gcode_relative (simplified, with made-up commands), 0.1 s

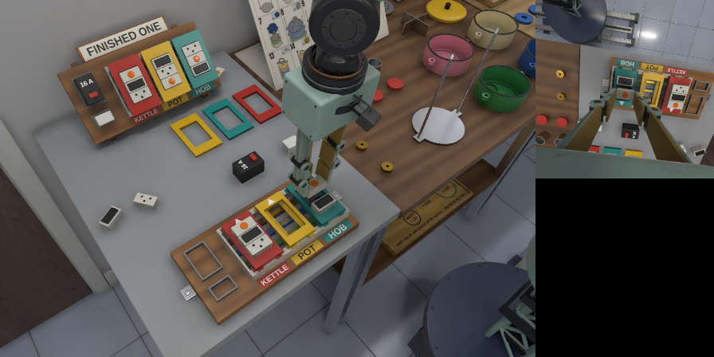R 455 -452 109, 1 -2 -100, 100 1 1, 42. Base. Camera 829 -112 747, -38 -48 -79, -80 61 1

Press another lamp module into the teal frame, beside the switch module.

G91 G1 X-1.0 Y0.5 Z-1.2 A0.0 B0.0 C0.0 S33.3
